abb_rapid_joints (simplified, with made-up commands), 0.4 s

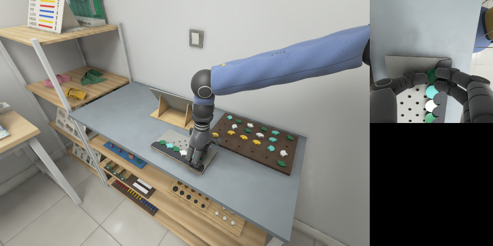R joints 106 19 -113 112 -68 10 29, 644 13 27, -6 0 -100, -89 45 5, 14, tips 0 -20 159, 15 17 161, -15 17 160. Torso joints 602. Camera 142 8 629, 78 10 -62, 13 -99 0
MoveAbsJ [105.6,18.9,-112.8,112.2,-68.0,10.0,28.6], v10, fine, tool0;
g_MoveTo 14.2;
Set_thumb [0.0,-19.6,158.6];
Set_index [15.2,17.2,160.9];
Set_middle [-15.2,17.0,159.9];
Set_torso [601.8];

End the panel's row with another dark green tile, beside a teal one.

MoveAbsJ [106.2,19.7,-112.2,111.1,-68.8,11.3,29.6], v50, fine, tool0;
g_MoveTo 22.0;
Set_thumb [0.0,-23.2,158.7];
Set_index [15.2,21.7,161.0];
Set_middle [-15.2,20.5,160.0];
